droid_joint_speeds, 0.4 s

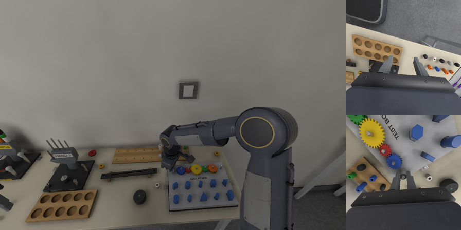R joints -23 38 5 101 -28 54 -13, 436 -40 52, 2 -1 -100, -85 52 -2, 16. L joints 55 4 8 94 -15 68 -35, 286 534 152, 0 0 -100, -15 99 0, 57. Torso joints 410. Base. Camera 59 -7 658, 79 -8 -60, -9 -100 0

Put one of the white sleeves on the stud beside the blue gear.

[0.03, 0.03, 0.00, 0.00, 0.01, -0.03, -0.03, 0.75, 0.00, 0.00, 0.00, 0.00, 0.00, 0.00, 0.00, 0.48, 0.000, 0.000, 0.000, 0.000]
